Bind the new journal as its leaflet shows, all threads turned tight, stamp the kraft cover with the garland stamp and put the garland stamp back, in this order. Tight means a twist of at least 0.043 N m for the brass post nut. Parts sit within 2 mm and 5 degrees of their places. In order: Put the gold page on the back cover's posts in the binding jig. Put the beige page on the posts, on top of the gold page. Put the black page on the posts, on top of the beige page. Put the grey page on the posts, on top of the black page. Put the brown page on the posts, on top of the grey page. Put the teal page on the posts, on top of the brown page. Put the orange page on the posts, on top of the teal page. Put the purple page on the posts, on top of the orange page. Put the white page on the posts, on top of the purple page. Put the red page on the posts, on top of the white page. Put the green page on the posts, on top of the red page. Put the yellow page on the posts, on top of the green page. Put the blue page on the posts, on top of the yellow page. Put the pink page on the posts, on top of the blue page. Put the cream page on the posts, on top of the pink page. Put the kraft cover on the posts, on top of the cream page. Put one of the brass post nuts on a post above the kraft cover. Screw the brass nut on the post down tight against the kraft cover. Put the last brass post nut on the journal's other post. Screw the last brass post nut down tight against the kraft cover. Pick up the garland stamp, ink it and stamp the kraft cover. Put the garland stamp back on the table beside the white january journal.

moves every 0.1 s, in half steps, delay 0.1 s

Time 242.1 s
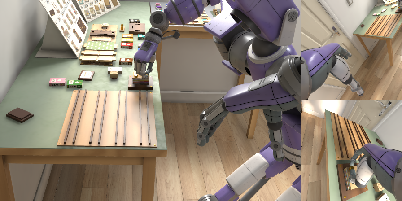C530 R499656577500600500445500416001t515535607i521557609m506544570r490541561e574573602 L541584373500600500590500457096t515512623i521394624m504394625r487393622e612588362

Rt505507497i500492496
Rt502499500i500500499
Rt501498499i499503499
Rt501497499i499504499
Rt498498500i501503500
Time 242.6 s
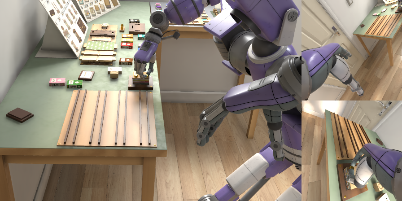C530 R500656577500600500445500416004t518533606i518560608m506544570r490541561e574573602 L541584373500600500590500457096t515512623i521394624m504394625r487393622e612588362

Rt494499500i505500500
Rt490501501i508498500
Rt490502501i508496500
Rt495503500i504495499
Rt501506499i499493499
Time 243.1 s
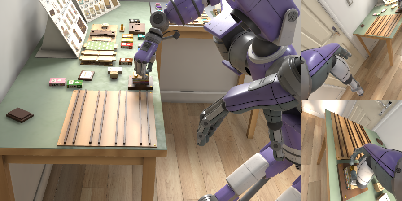C530 R500656577500600500445500416003t507533607i527558608m506544570r490541561e574573602 L541584373500600500590500457096t515512623i521394624m504394625r487393622e612588362

Rt506509497i496491497
Rt506509498i495492497
Rt506505499i496494497
hold
Rt507505497i496494496
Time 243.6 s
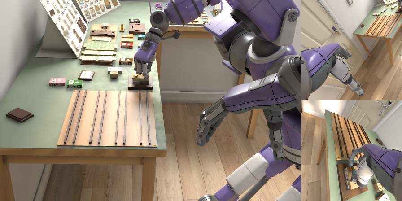C530 R500656577500600500445500416000t510537607i525555609m506544570r490541561e574573602 L541584373500600500590500457096t515512623i521394624m504394625r487393622e612588362

Rt507505496
Rt507506496i496494495
Ri497493495
Rt506507496
hold
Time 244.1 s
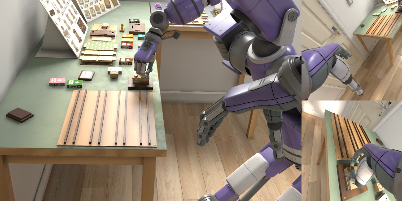C530 R499656577500600500445500416001t515535607i520558609m506544570r490541561e574573602 L541584373500600500590500457096t515512623i521394624m504394625r487393622e612588362

Ri500492496
Rt501499500i498501499
Rt501497500i498504499
Rt500497500i500504499
Rt496498500i504502500
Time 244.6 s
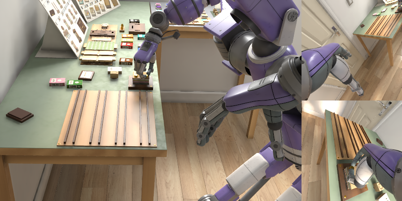C530 R500656577500600500445500416005t518533606i518560608m506544570r490541561e574573602 L541584373500600500590500457096t515512623i521394624m504394625r487393622e612588362

Rt492500500i508499500
Rt490502500i509496500
Rt493503500i506495500
Rt498505500i500494499
Rt504507499i496492498
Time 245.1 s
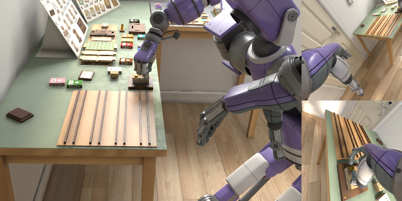C530 R500656577500600500445500416002t508534606i528557608m506544570r490541561e574573602 L541584373500600500590500457096t515512623i521394624m504394625r487393622e612588362

Rt506509497i494491496
Rt506506498i496493497
Rt506505498
Rt506505497i496494496
Rt506505497
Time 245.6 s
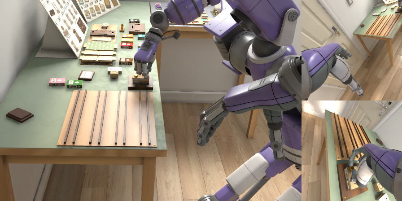C530 R500656577500600500445500416000t511537607i526555609m506544570r490541561e574573602 L541584373500600500590500457096t515512623i521394624m504394625r487393622e612588362

Rt506506496
Rt506506496i497493495
Rt505507496
Rt505507496
hold
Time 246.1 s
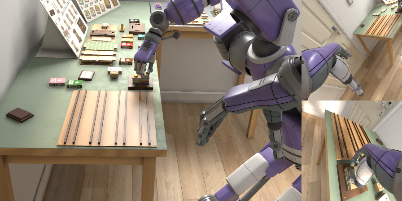C530 R499656577500600500445500416001t517535606i520557609m506544570r490541561e574573602 L541584373500600500590500457096t515512623i521394624m504394625r487393622e612588362

Rt501499500i499500499
Rt500498500i498503499
Rt500497500i498504499
Rt498498500i502502500
Rt493499500i506500500
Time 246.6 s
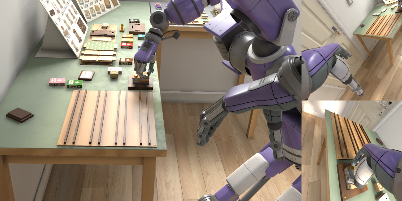C530 R500656577500600500445500416005t518532606i518561608m506544570r490541561e574573602 L541584373500600500590500457096t515512623i521394624m504394625r487393622e612588362

Rt490501500i509497500
Rt491502500i508496500
Rt496504500i503495499
Rt502507499i498493498
Rt506509498i495491497
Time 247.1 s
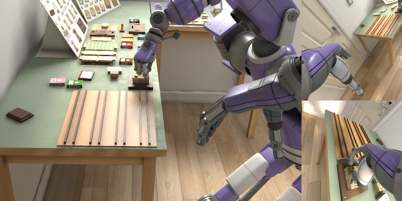C530 R500656577500600500445500416001t507535606i528556608m506544570r490541561e574573602 L541584373500600500590500457096t515512623i521394624m504394625r487393622e612588362

Rt507506498i495493497
hold
hold
Rt506506497
Rt506506497i496494496
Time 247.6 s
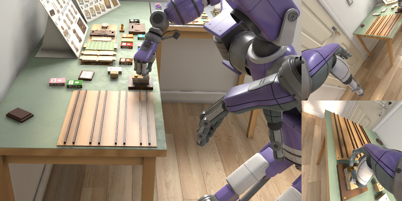C530 R499656577500600500445500416000t511536607i525555609m506544570r490541561e574573602 L541584373500600500590500457096t515512623i521394624m504394625r487393622e612588362

Rt507506497
Rt506507496i496493496
Rt505507496i498493496
Rt505507496
Rt502499499i500500499
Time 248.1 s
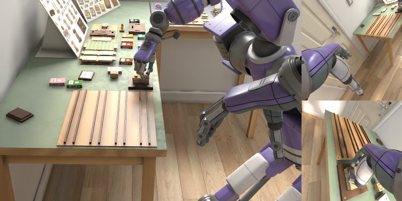C530 R500656577500600500445500416002t516534607i518557609m506544570r490541561e574573602 L541584373500600500590500457096t515512623i521394624m504394625r487393622e612588362

Ri500502499
Rt501497500i500504500
R500502500t499498500i501503500
Rt495499500i504501500
Rt491501500i508498500
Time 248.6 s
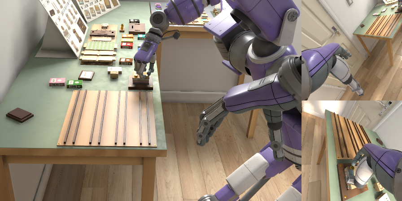C530 R500656577500600500445500416006t518532606i519561609m506544570r490541561e574573602 L541584373500600500590500457096t515512623i521394624m504394625r487393622e612588362

Rt490502500i509496500
Rt494503500i505496499
Rt500505499i500494498
Rt505508498i496492497
Rt506509498i494491497
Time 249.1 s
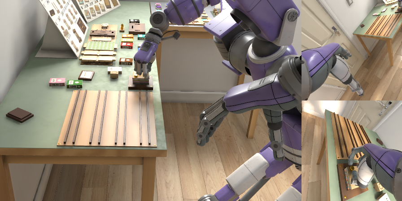C530 R500656577500600500445500416000t508536606i527555607m506544570r490541561e574573602 L541584373500600500590500457096t515512623i521394624m504394625r487393622e612588362

Rt506505499
Ri496494497
Rt506506497
Rt506506497i497494496
Rt506506496
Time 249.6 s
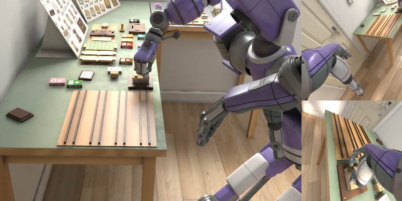C530 R499656577500600500445500416000t511536607i524556609m506544570r490541561e574573602 L541584373500600500590500457096t515512623i521394624m504394625r487393622e612588362

Rt507506496i496493495
Rt506507496
Rt505508496
Ri501492496
Rt501499500i500501499
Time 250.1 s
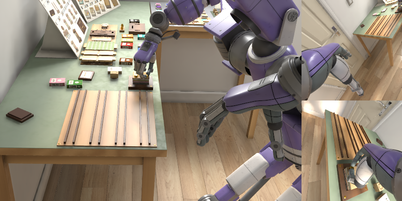C530 R499656577500600500445500416001t518534606i519557609m506544570r490541561e574573602 L541584373500600500590500457096t515512623i521394624m504394625r487393622e612588362

Rt501497500i499504499
Rt500497500i499504499
Rt496498500i502502500
Rt492500500i507499500
Rt489502500i509497500
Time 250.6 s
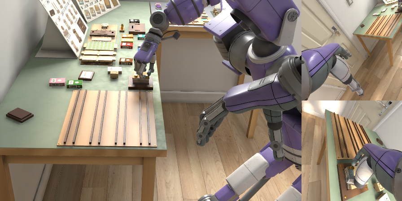C530 R500656577500600500445500416006t516532606i520561608m506544570r490541561e574573602 L541584373500600500590500457096t515512623i521394624m504394625r487393622e612588362

Rt492503500i507496500
Rt497504499i502495499
Rt503507499i497493498
Rt506509498i495491497
Rt507506499
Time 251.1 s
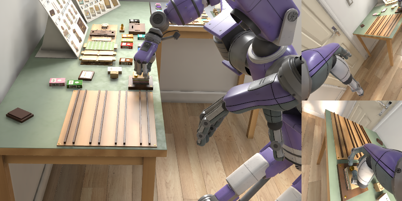C530 R500656577500600500445500416000t509537606i526554608m506544570r490541561e574573602 L541584373500600500590500457096t515512623i521394624m504394625r487393622e612588362

Ri496494497
Rt507505497
Rt507505497i496494496
Ri496494495
Rt506506496
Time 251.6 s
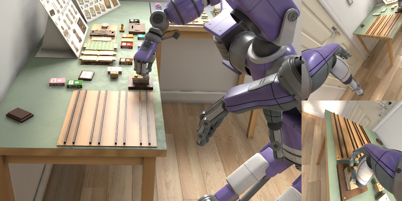C530 R499656577500600500445500416000t512535607i524556609m506544570r490541561e574573602 L541584373500600500590500457096t515512623i521394624m504394625r487393622e612588362

Rt506507496i497493495
Rt506507496i499493496
hold
Rt502499500i499500500
Rt502498500i499503500
